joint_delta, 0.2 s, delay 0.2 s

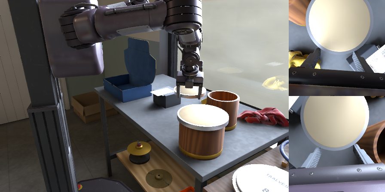R joints 100 35 -114 102 -51 3 -86, 505 -62 132, 14 30 -94, 90 -44 0, 80. L joints 105 16 -132 69 -46 42 -143, 575 79 134, -14 -30 -94, -90 43 0, 80. Torso joints 717. Base. Camera 110 -927 507, 20 91 -37, 97 -22 -3

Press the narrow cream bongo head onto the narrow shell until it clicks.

R585515501400442673302499 L550492570503441500635499 B500500500
